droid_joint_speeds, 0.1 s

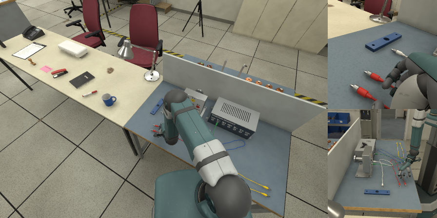R joints -20 82 103 -51 44, 522 208 30, 11 49 -87, 97 -23 0, 13, tips 17 27 107, 17 67 108, 7 44 74. Torso joints 867. Base. Camera 13 172 1010, 59 -1 -81, -1 -100 0

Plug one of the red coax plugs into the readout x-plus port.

[-0.12, 0.17, -0.35, 0.18, -0.02, 0.86, 0.000, 0.000, 0.000, 0.000, 0.000, 0.000, 0.000, 0.000, 0.000, 0.000, 0.000, 0.000, 0.00]
